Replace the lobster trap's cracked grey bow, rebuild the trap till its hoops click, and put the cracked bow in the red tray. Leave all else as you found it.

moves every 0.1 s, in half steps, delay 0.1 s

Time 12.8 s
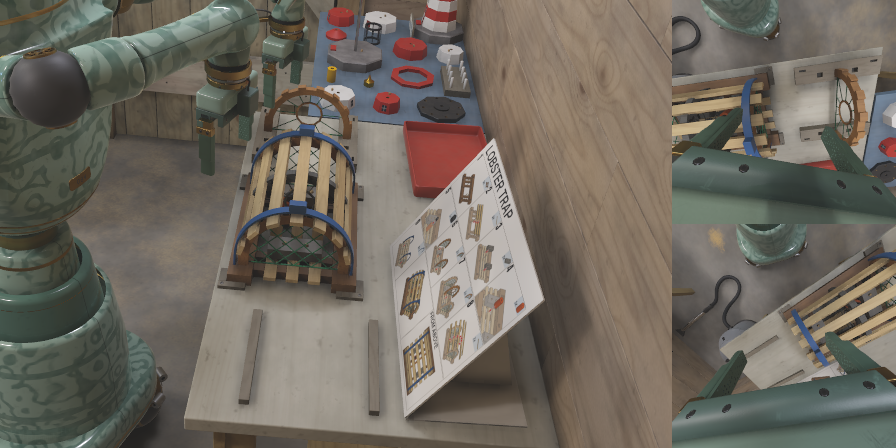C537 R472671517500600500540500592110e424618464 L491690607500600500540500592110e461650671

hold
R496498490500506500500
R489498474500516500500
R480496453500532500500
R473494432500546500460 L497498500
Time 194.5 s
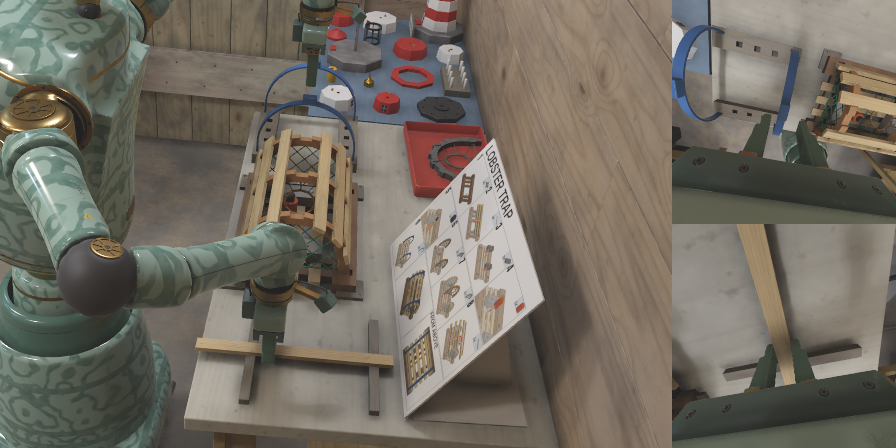C537 R494736473500600500496500400021e442660427 L506688620500600500495500400036e459636675

R500422500
R500402500
R500392500
R499388499
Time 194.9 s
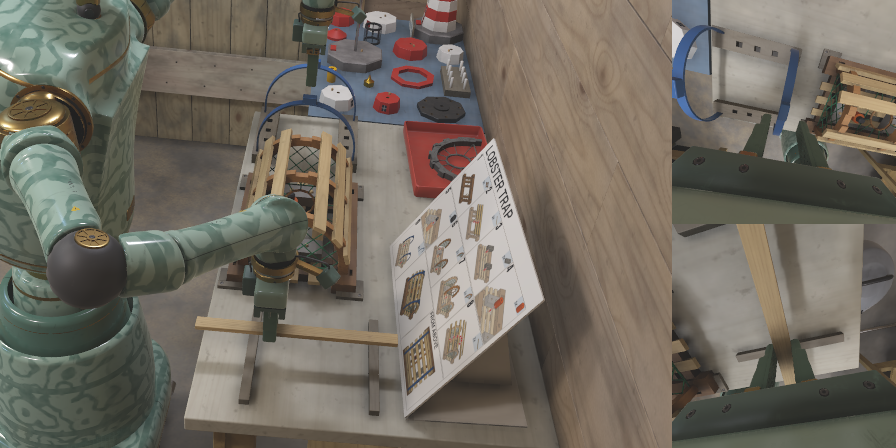C537 R494722473501600500496500400021e440655426 L506688620500600500495500400036e459636675

R500388500
R499394501
R500414500
R500438500
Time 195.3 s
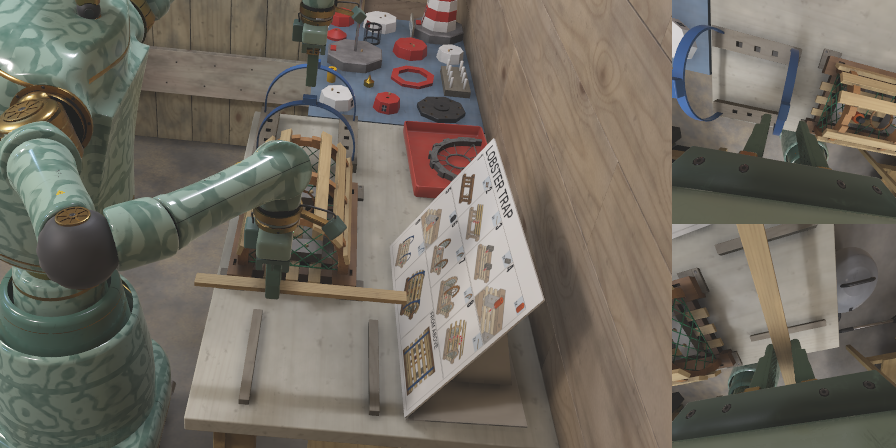C537 R494699473501600501496501400021e438647426 L506688620500600500495500400036e459636675

R500468500
R500488500
hold
hold
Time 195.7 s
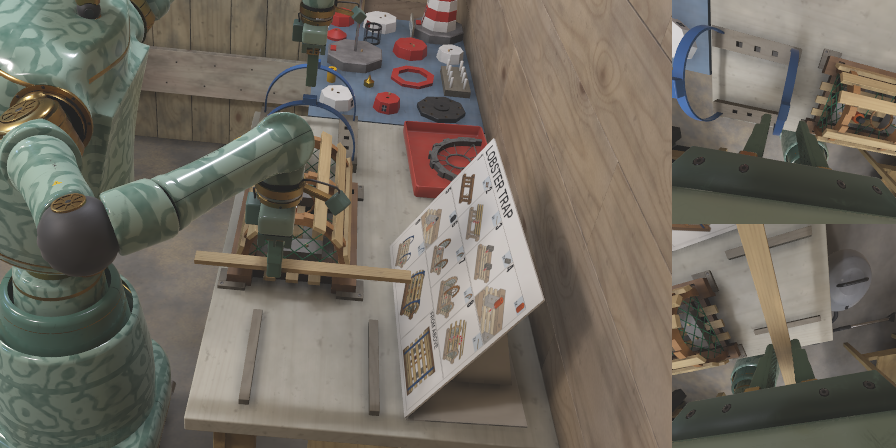C537 R494691473500600500496500400021e439644427 L506688620500600500495500400036e459636675

R500500508501490499500
R501500518503478500500e507490504 Le500502500
R501498527503470500500
R504496533504464499500
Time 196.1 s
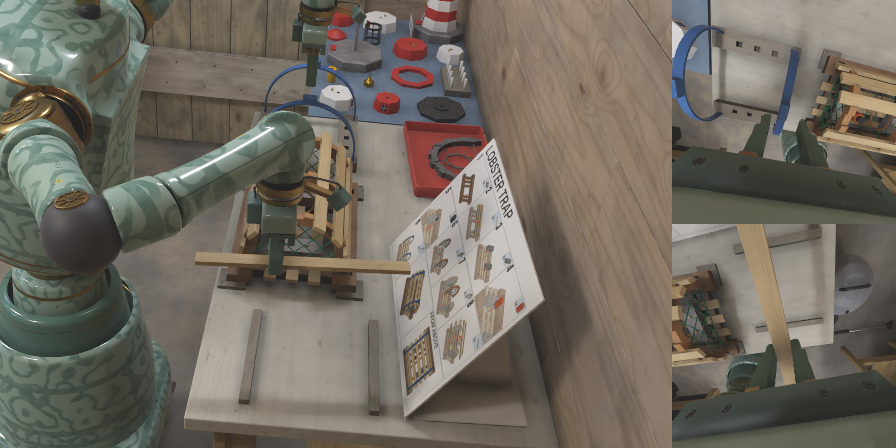C537 R494691475500600501506501400021e439643427 L506688620500600500495500400036e459636675

R503498538506462500500
R503500544504462501500
R506500555504462501500
R507498565506462500500
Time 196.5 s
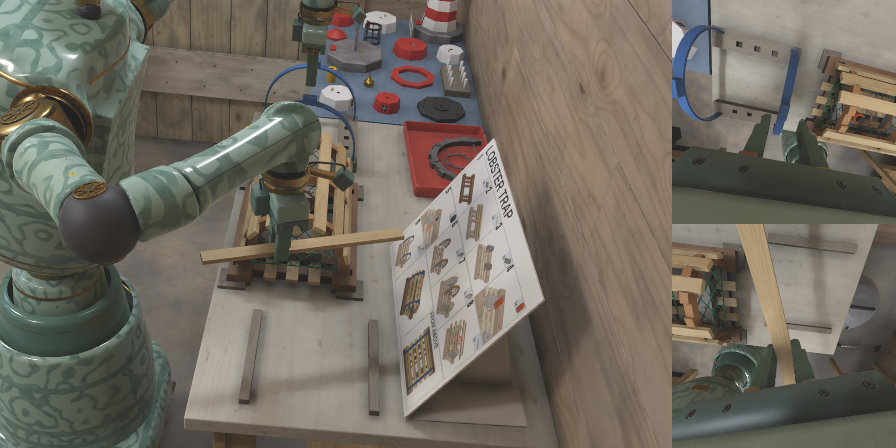C537 R495691483498600504532504406021e444642430 L506688620500600500495500400036e459636675

R506498569504462501500
R506498569504462501500
R507500571504462501500
R507500571506462503500
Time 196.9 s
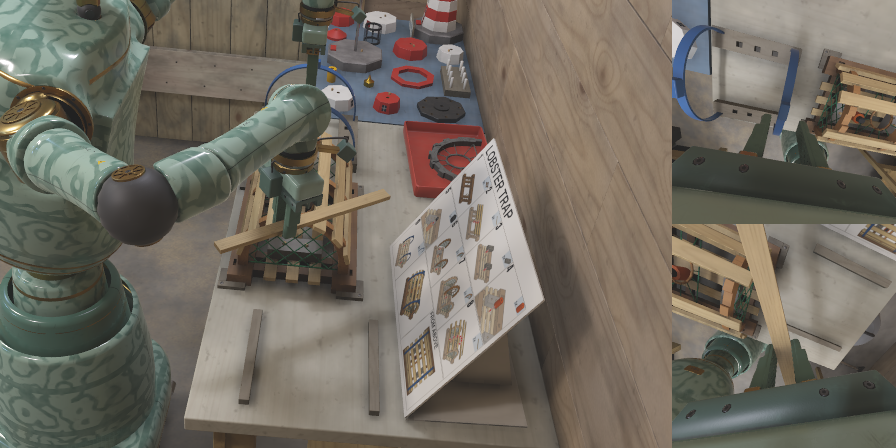C537 R497691498496600506557507418021e453640437 L506688620500600500495500400036e459636675

R506500569506462503500
R507498568504462501500
R506498569504462501500
R506498569503462503500
